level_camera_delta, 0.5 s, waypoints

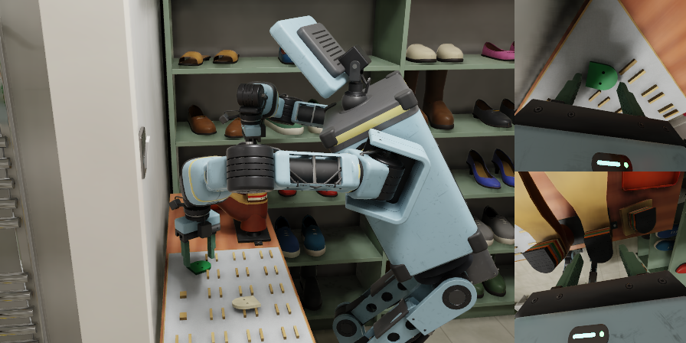R -18 516 1589, 1 100 1, -14 -1 99, 66. L -154 682 1251, 0 100 0, 79 0 61, 65. Base. Camera 723, 0 33 94, 100 0 0

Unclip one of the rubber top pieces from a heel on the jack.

R500519499499501501500 L500500500 B500500500
